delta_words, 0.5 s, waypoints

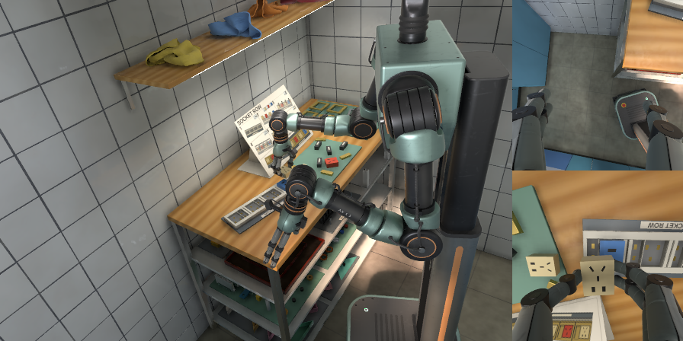R -16 921 1335, 0 100 0, -73 0 -68, 38, tips 0 -28 145, 12 28 146, -12 28 146. L -41 795 778, -29 96 6, 54 11 83, 126, tips 0 75 145, 12 -74 147, -12 -74 147. Base. Camera 1011, -9 56 82, 99 15 0

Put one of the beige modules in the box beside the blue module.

R left 69 down 10 near 82 cw 4 close 15t500519494i500485496m500485496 L right 0 B500501500
